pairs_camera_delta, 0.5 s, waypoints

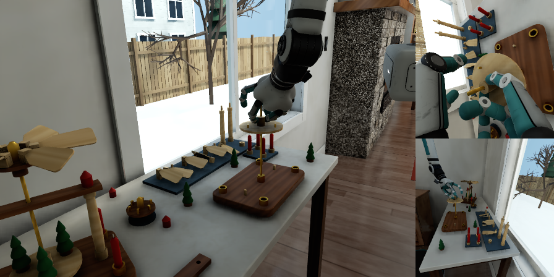R 149 -60 798, -14 48 86, -38 78 -50, 49, tips 0 -59 147, 15 -4 148, -12 -17 93, -11 13 149, -56 -19 146. Base. Camera 423, -5 -95 -31

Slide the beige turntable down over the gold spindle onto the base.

position x=+6 y=+94 z=+31 rotation rx=-0.1 ry=-0.1 rz=+0.1 grip=-15 thumb thumb_x=+0 thumb_y=+0 thumb_z=+0 index index_x=-12 index_y=+7 index_z=-7 middle middle_x=+0 middle_y=+0 middle_z=+0 ring ring_x=+11 ring_y=-9 ring_z=-7 little little_x=+1 little_y=+0 little_z=+0 | base forward=+0 left=+0 turn_left=+0.0
